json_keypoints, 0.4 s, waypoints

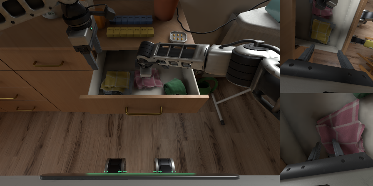R 565 -24 695, 42 0 -91, -91 -1 -42, 38. L 469 152 871, 1 -9 -100, -100 -1 -1, 76. Base. Head 0 57. Camera 110 0 1197, 54 0 -84, 0 -100 0
{"right": {"points": [514.2, -23.8, 804.3, 591.0, -23.3, 707.6, 538.0, -23.9, 683.2]}, "left": {"points": [467.9, 162.2, 990.1, 421.0, 151.3, 870.3, 516.7, 152.4, 870.9]}, "base": [0.0, 0.0, 0.000], "head": [-0.001, 0.999]}

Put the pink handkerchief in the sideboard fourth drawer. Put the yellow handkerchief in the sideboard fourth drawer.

{"right": {"points": [507.5, -38.6, 876.8, 566.7, -37.9, 768.4, 510.3, -38.5, 753.3]}, "head": [-0.001, 0.998]}
